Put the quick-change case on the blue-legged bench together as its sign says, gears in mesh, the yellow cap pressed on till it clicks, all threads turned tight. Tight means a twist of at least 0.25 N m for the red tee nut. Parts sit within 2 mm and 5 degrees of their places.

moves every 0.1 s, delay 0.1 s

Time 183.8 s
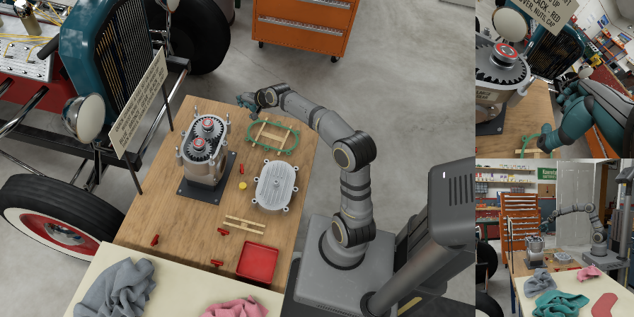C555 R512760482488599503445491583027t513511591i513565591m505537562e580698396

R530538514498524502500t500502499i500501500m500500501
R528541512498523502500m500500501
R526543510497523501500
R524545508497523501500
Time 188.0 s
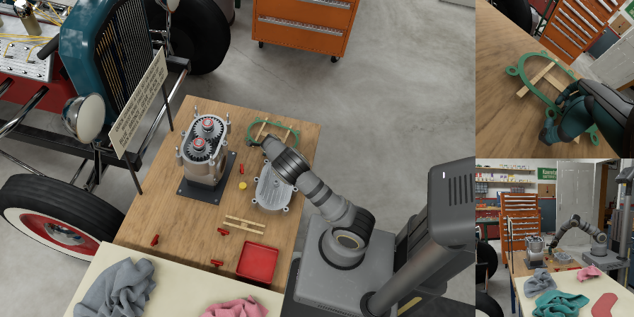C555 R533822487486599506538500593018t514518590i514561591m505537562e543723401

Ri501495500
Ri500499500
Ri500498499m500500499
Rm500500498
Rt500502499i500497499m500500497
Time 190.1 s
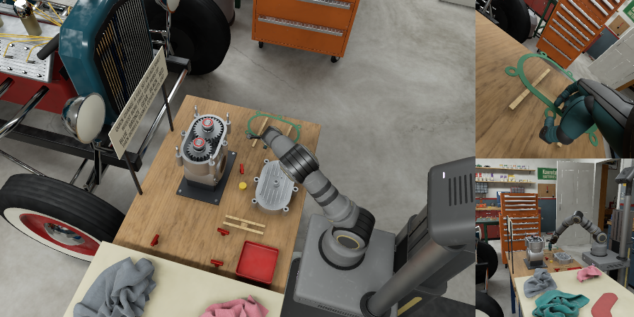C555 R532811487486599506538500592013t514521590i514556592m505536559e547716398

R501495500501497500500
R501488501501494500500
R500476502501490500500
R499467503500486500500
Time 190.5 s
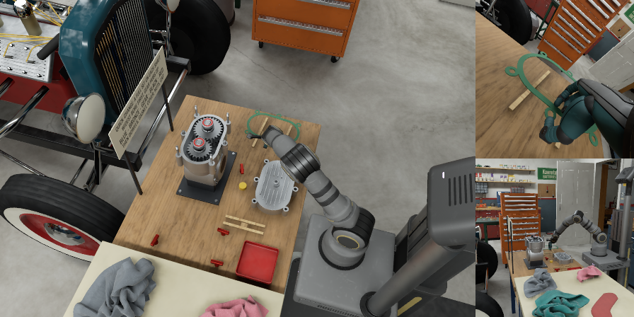C555 R532809487485599506535499594013t514521590i514556592m505536559e548715398

R498457504500481500500
R497451504500478501500
R496447505500477501500
R495445504500476501500
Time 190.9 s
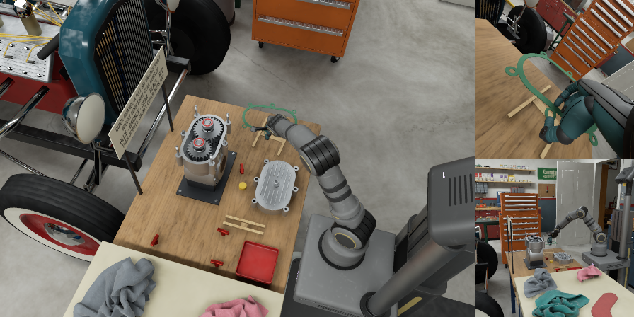C555 R531794488484599503514499599013t514521590i514556592m505536559e560706398

R494444504501476500500
R494444502501476500500
R493445500501476500500
R492446497500476500500
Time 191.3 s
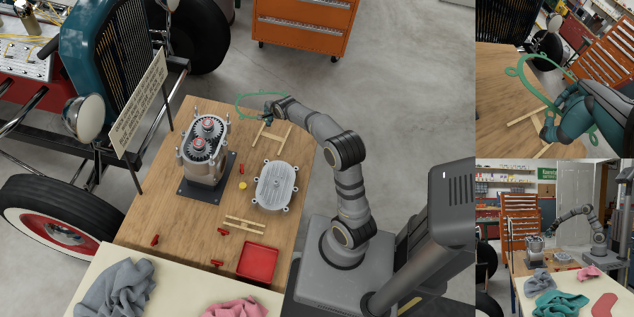C555 R529776489484599499487499599013t514521590i514556592m505536559e574700398

R490447494500475500500
R488448492500475500500
R484451487500475501500
R481454482500476501500
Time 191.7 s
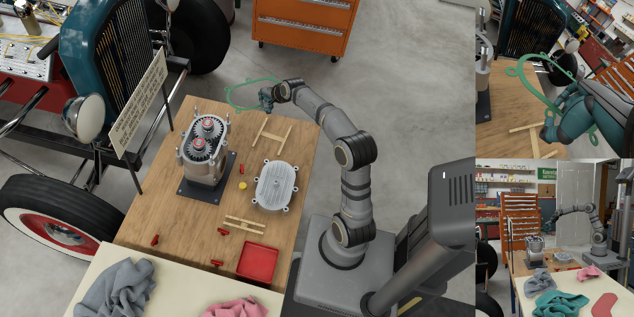C555 R525758487485599495460499591013t514521590i514556592m505536559e581698396

R477461475500476501500
R473468470501476500500
R469479465500476500500
R466488463500476500500
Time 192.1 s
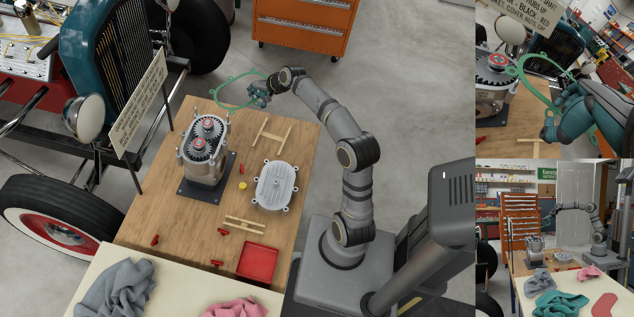C555 R516744479487599492436498577013t514521590i514556592m505536559e582697395

R464498461500476500500
R464505461500476501500
R464512461500476501500
R465516463500476501500
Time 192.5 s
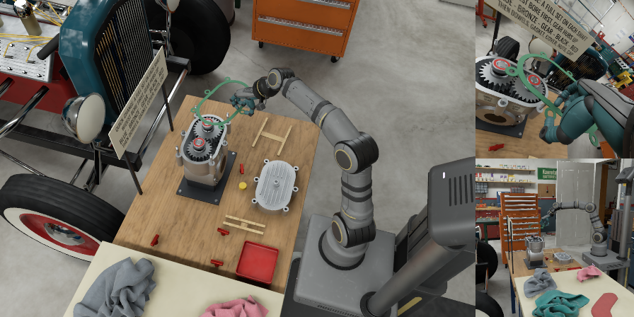C555 R504743466490599489417498556013t514521590i514556592m505536559e581697394

R468520467500478500500e489509518
R473521473500480500500
R481519481500485500500
R488515487500489501500
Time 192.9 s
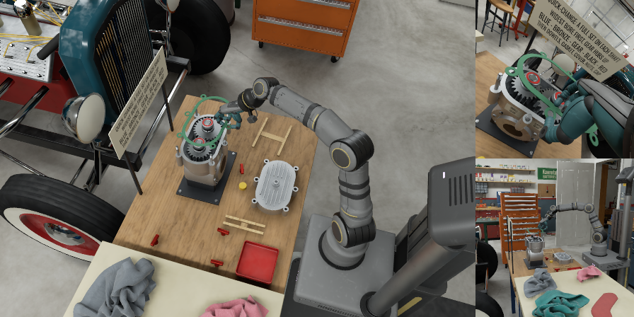C555 R493749455493599487406498533013t514521590i514556592m505536559e579698397

R494510493
hold
hold
R502501499
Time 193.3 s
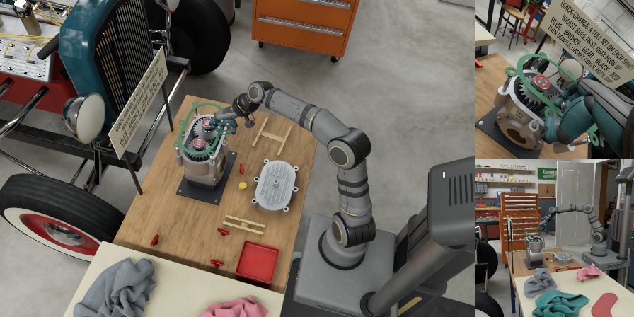C555 R490753453494599486404497526013t514521590i514556592m505536559e578700399

hold
hold
hold
hold
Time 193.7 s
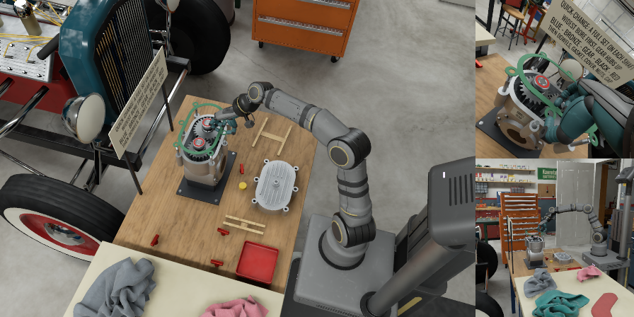C555 R490753453494599486404497527013t514521590i514556592m505536559e578700399

R503501499
hold
hold
hold
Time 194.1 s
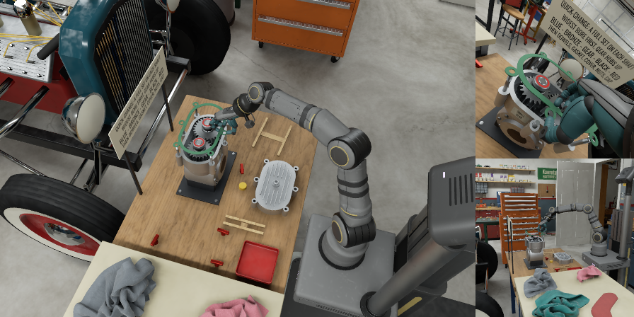C555 R490753453494599486404497527013t514521590i514556592m505536559e578700399

R503504500
R503508500
R502512500
R502512499500499500500
